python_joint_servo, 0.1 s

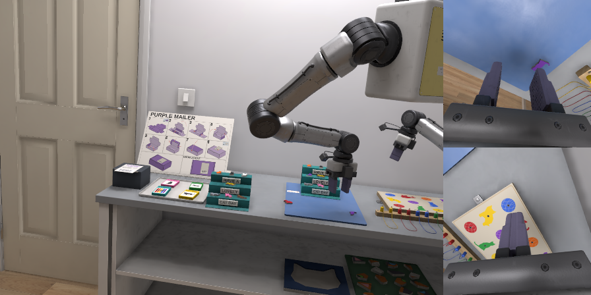R joints -18 15 14 129 28 -100 -30, 307 -327 936, 23 15 -96, 53 -85 -1, 0. L joints 44 28 -109 121 34 -82 -88, 212 71 856, 1 0 -100, -21 -98 0, 42. Torso joints 576. Base. Camera -807 1117 1250, 86 -47 -19, -46 -88 7
right.servo_j([-0.317, 0.257, 0.239, 2.257, 0.497, -1.741, -0.527])
right.gripper.move(0.000)
left.servo_j([0.776, 0.488, -1.900, 2.111, 0.586, -1.432, -1.529])
left.gripper.move(0.042)
torso.move(0.576)
base.move(0.000, 0.000, 0.000)

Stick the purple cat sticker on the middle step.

right.servo_j([-0.317, 0.256, 0.239, 2.258, 0.497, -1.740, -0.527])
right.gripper.move(0.001)
left.servo_j([0.779, 0.342, -2.003, 2.023, 0.573, -1.402, -1.721])
